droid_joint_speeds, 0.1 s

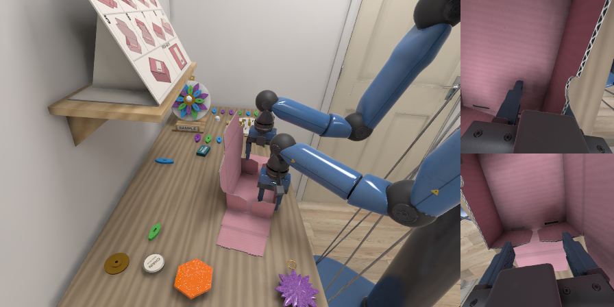R joints -6 9 97 0 -108 -82, 475 -175 81, -3 0 -100, 100 -5 -3, 79. L joints -34 8 87 -1 -93 -59, 421 -11 14, 4 0 -100, -100 5 -4, 47. Torso joints 717. Base. Camera 466 617 576, 13 -84 -53, -98 -20 7

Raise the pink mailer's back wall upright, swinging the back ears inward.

[-0.01, -0.02, 0.02, 0.00, 0.00, 0.01, 0.15, 0.00, 0.00, 0.00, 0.00, 0.00, 0.00, 0.50, 0.000, 0.000, 0.000, 0.00]
